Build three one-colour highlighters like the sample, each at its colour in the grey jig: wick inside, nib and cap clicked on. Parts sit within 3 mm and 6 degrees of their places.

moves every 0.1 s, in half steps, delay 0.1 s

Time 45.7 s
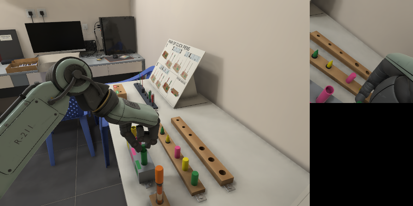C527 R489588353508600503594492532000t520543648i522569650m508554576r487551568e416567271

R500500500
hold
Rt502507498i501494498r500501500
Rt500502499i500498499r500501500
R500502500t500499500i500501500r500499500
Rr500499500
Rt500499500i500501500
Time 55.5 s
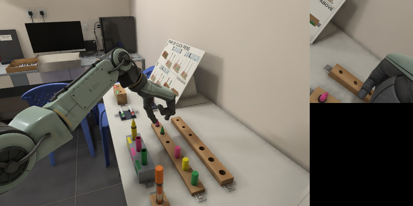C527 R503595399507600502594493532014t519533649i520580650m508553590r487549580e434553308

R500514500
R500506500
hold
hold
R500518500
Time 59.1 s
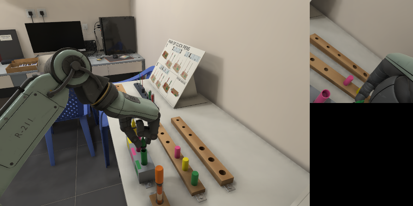C527 R489584353507600503594492532000t520543649i522569650m508553576r487551568e417567272

R500514500
R500514500
R500512500
R500512500
R500516500
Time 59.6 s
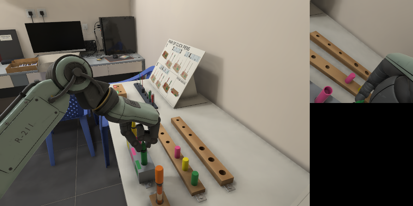C527 R489587353507600502594492532000t520543649i522569650m508553576r487551568e416567271

R500524498
R500528498
R502526500
R500528500
R500522498
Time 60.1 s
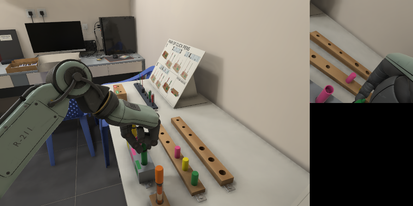C527 R489589353508600503594491532000t518544648i522569650m508553576r487551568e416567270

R500512498
R500500500
R500494500
R500490500
hold
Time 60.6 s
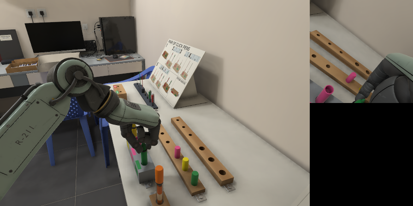C527 R489588353507600502594492532000t518544648i522569650m508553576r487551568e416567271

hold
R500498500
hold
R500500500t502514496i502486495r500501500
R500504500t501505499i501495499
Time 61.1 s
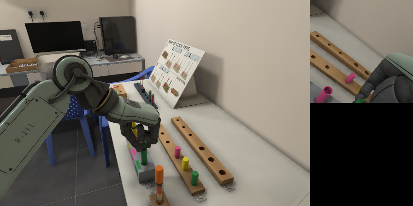C527 R489587353507600502594492532000t518544648i522569650m508553576r487551568e416567271

R500506500t500499500i500501500r500499500
R500504500r500499500
R500502500t500499500i500501500
hold
Rt500497500i499503500
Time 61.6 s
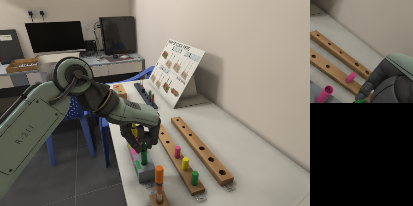C527 R489588353507600502594492532002t518541649i522571651m508553576r487551568e416567271

R500498498t501493500i499507499m500500502r500499503
R500494498t501490500i498509499m500500505r500499506
R500482500t502493500i499507500m500499505r500497508
R500470504t501497500i499503500m500499509r500499507
R503462518m500500505r500500506
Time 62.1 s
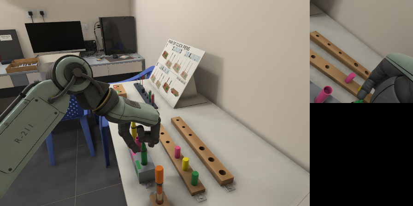C527 R489586353507600503594492532014t519533649i521579650m508553580r487549573e416567271

R507464538m500501505
R512480564m500500503
R515498583m499500503r500500501
R517512589
R515518591m500500502
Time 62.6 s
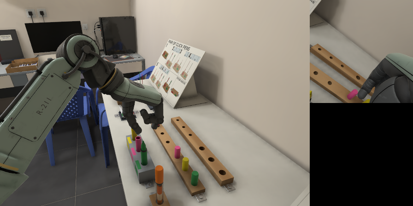C527 R491580366507600502594492532015t519532649i520580650m508552588r487549579e423564284

R515520589
R515524587m500500501
R517528587
R515530587
R515534585
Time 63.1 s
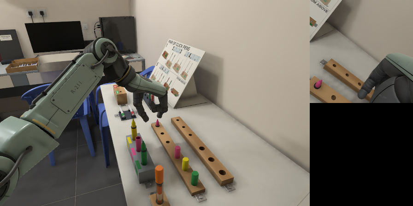C527 R496586391507600501594493532014t519532649i520580650m508552589r487549579e429557302

R515538581
R511538566
R508534548
R505528528
R501522514
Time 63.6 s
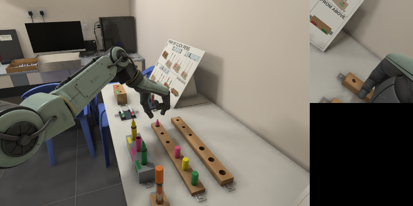C527 R499595410507600501594493532014t519532649i520580650m508552589r487549579e434548317

R500514504
hold
hold
R502518498
R502534498t500502500i500498500
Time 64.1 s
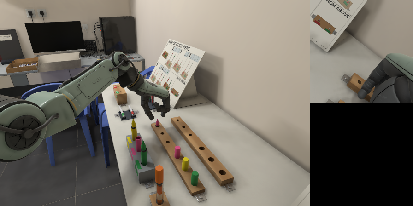C527 R499598412507600502594492532014t519532649i520580650m508552589r487549579e434547318

R500534500t500505500i500495500
R500526500
R500518500t500504500i501495500
R500510500t500504500i501495500
R500504500t500504500i501495500
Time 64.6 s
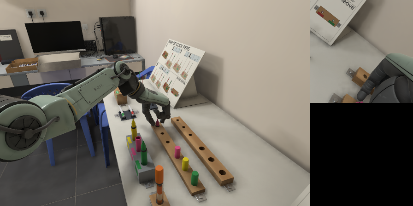C527 R499606412507600502594492532007t519537649i521575650m508552589r487549579e434547318

Rt500504500i500495500
Rt500504500i500495500
R500498500t500499500i500495500
R500490500t500506498i501494498m500500499r500500499
R500478498t501513496i502488495m500500496r500500496
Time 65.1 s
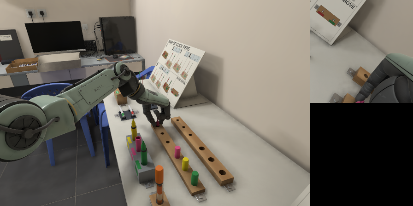C527 R500607412507600502594492532001t519540649i521570651m508552589r487549579e434547318

R496460490t502521493i503483493
R493446480m500500496r500500496
R487438461m500500496r500500497
R482436445m500500496r500500497
R477438431i503483493m500500496r500500497
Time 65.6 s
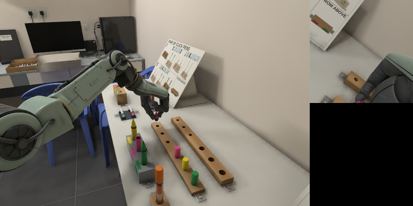C527 R498595408508600503594492532000t519542648i522568650m508553584r487549574e433550314

R473440421m500500496r500501497
R471446415
R471452411m500500497r500501497
R470466405m500500497r500501497
R468482405
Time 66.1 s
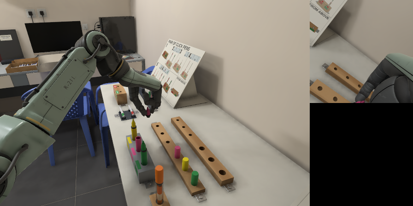C527 R491579386508600504594491532000t519542648i522568650m508553579r487550570e427559299

R471508421m500501498r500501498
R480530443
R489536468
R496530488
R500518496
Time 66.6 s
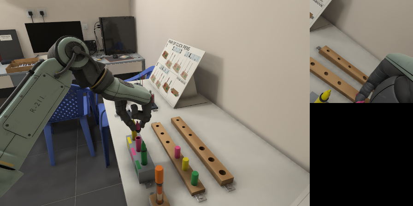C527 R484581368508600503594492532000t519542648i522568650m508554576r487551567e420565282

R500508498
hold
hold
R500504502
R500510502
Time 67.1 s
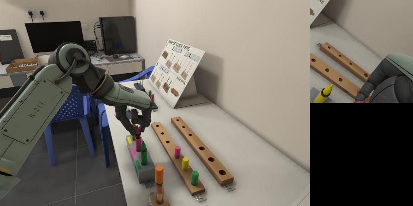C527 R484584367507600503594492532000t519542648i522568650m508554576r487551567e420565281

R500512500
R500512500
R500512500
R500512500
R500516500
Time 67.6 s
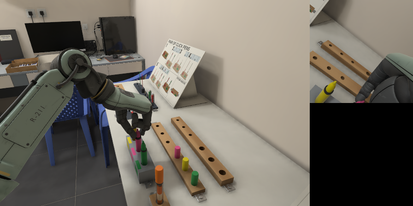C527 R484587368507600502594492532000t519542648i522568650m508554576r487551567e419565280

R498522498
R498526498
R500530498
hold
R500522498
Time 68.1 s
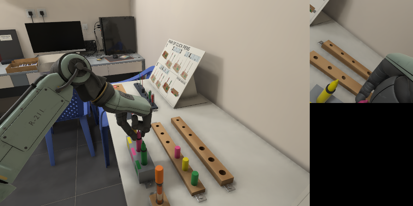C527 R484589368508600503594491532000t518544647i522568649m508554576r487551567e419565280

R500510498
R500498498
R502492500
R500490498
R500490498t502511497i502488496m500500499r499501500
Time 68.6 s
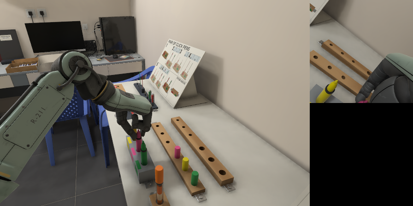C527 R484588368507600502594492532000t518544648i522568649m508554576r487551567e419566280

Rt502506498i501493498
Rt502508498i501492498
Rt502508498i501493498
Rt502508498
Rt501506498i501494498
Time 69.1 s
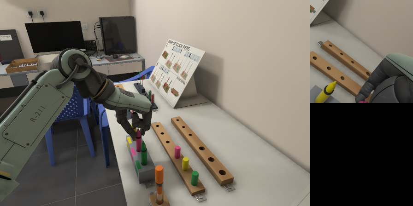C527 R484587368507600502594492532000t518542648i522569650m508554575r486552567e419565280

R500504500t500502499i500498499
R500510500t500499500i500501500
hold
Rt500499500i500501500
Rt500499500i500501500
Rt500497500i499503500
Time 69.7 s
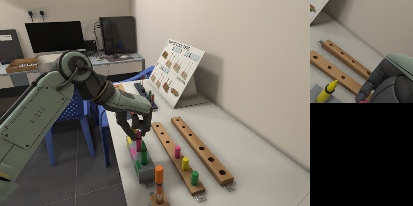C527 R484588368507600502594492532002t518541648i522570650m508554575r486552567e419565280

Rt501492500i499508500m500498503r500498503
R500494500t501490500i499510500m500499505r501497507
R500480500t501494500m500499510r501497508
R502466498m500501507r501498508
R512454492m500500504r500500506
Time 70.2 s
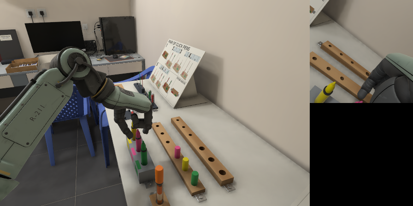C527 R484585367507600503594492532015t519532648i521581650m508552582r487549574e419565281

R525450483m500500503r500500504
R549466466m500500503
R570486453
R578504447m500500503
R580516447
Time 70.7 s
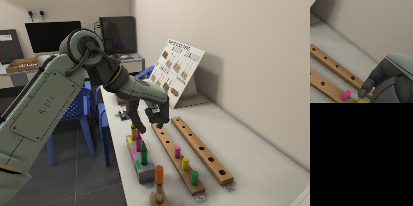C527 R497577359507600503594492532016t519532648i521581650m508553587r487548579e423565282

R576526449
R574534451
R570544453
R564552456
R547554468
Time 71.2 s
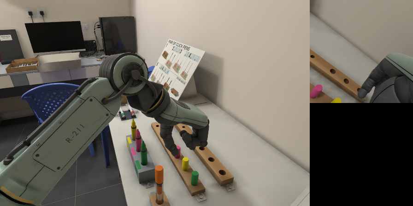C527 R517586346507600503594493532016t519532648i521581650m508552589r487548579e427565278

R531550479
R516540489
R506526496
R500514498
hold
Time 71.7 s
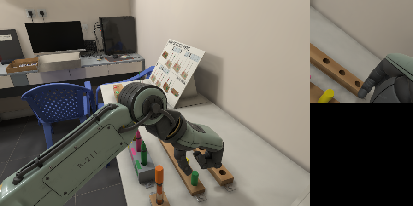C527 R524597341507600503594492532016t519532648i521581650m508552589r487548579e428565275

hold
hold
R500512500
R500522500i499499500
R500524500t500503500i500495500
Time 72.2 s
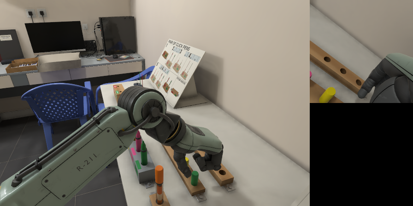C527 R524599341507600502594492532016t519532648i521581650m508552589r487548579e427565275

R500518500
R500512500t500503501i501495500
R500506500t500503500i501495500
Rt500503500i500495500
R500502500t500505500i500495500
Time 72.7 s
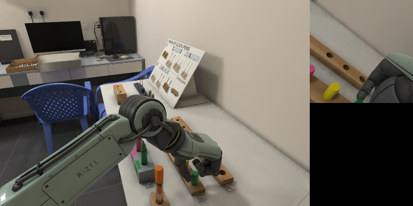C527 R524602341507600502594492532008t519536649i521575650m508552589r487548579e426566274

Ri500495500
R500498500t500499500i500498500
R500486500t500503499i501495498m500500499r500500499
R498474500t501507498i502491497m500500496r500500497
R488458504t501511497i501491497r500500496
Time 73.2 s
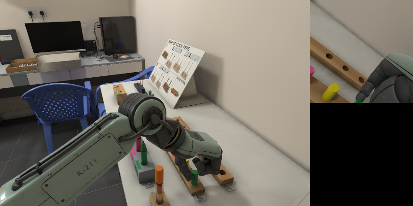C527 R524601341507600502594492532006t519537649i521571650m508552589r487548579e426566274

R474448509m500500496
R455442516t501511497i501491497m500500496r500500497
R439438522m500500496r500500497
R431438525m500500496r500500497
R427442525m500500496r500501497
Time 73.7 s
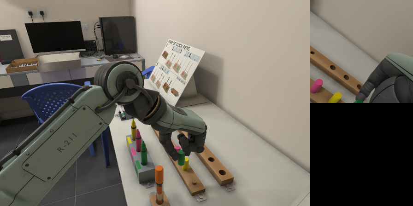C527 R512585345508600503594491532004t520538648i521570650m508553582r487549573e425566275

R425448525r500501497
R425452527m500500497r500501497
R433464525
R443480520m500501497r500501498
R463498513
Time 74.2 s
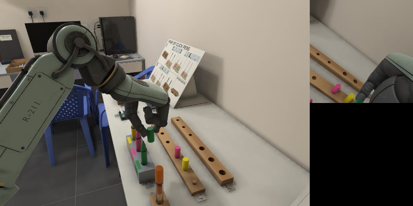C527 R493573352508600503594491532004t520538648i521570650m508553578r487550569e421566277

R482510507
Rr499501499
R498502500
hold
hold
R500512502
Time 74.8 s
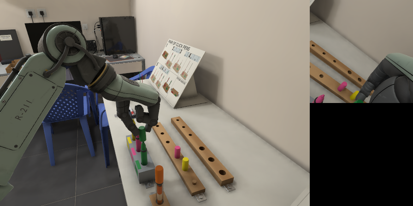C527 R489574353508600502594492532005t520538648i521570650m508554576r486551568e420566277

R502524502
R502532500
R500530500
R498524500
R500514500t501508498i501493498
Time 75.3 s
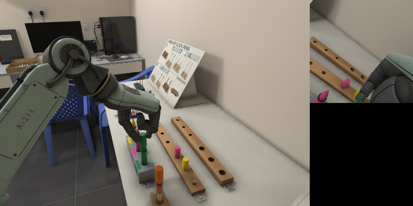C527 R489580353507600502594492532005t520538648i521570650m508554576r486551568e418566274

Rt500503499i500498499
R500504500t500499500i500501500
hold
Rt500499500
Rt500499500i500501500
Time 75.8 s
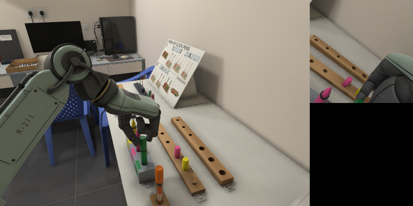C527 R489582353507600502594492532007t520537648i521572650m508554576r486551568e418567273

Rt500497500i499503500
R500494500t500495500i499505500
R500488500t500497500m500500501r500499501
R500482500t500499500i499504500m500499506r500498506
R500478498t500503500i500498500m499499514r501497512
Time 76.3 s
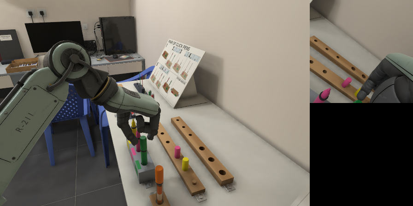C527 R489580353507600502594492532013t519532648i521577650m508554576r486551568e418567274

R500480498t500506500i500495500
R500488500i501495500
Rt500504500i501495500
R500498500t500504500i501495500
Ri500495500
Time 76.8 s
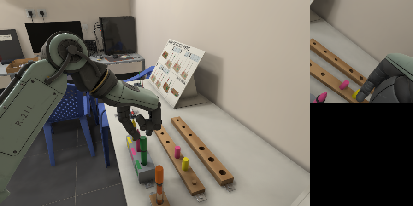C527 R489577353507600502594492532005t520538648i522572650m508553590r487548580e419566275

Rt500504500i500495500
R500502500t500504500i500495500
R500504500t500504500i501495500
R500504500t500504500i501495500
R500506500t500504500
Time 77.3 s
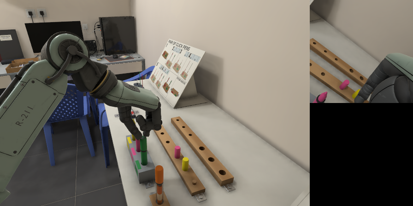C527 R489577353507600502594492532000t520544649i522565651m507553590r487548580e419566275

R500512498t500504500
R500520498t500504500
R500526500t500501499i500497499
R500532500t501505498i501492497m500500498r500500499
Rt501508497i502488496m501500496r500500496
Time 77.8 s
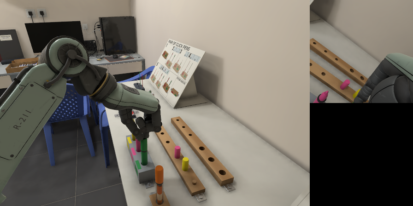C527 R489578353508600504594491532000t519547648i522564651m507553590r487548580e418566274

Rt501510497i502488496
R500518498m500500496r500500496
R500506498m500500496r500500497
R502494500m500500496r500500497
R502486500i502489496m500500496r500500497
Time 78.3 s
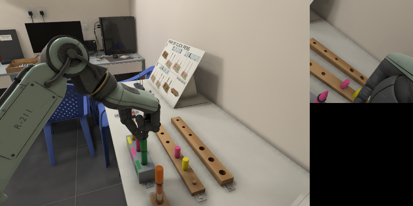C527 R489578353508600503594492532000t519548648i522562650m508553583r487548574e418566274

R500486500m500500496r500501497
Rm500500496r500501497
Rm500500497r500501497
Rm500501497r500501497
Rr500501498
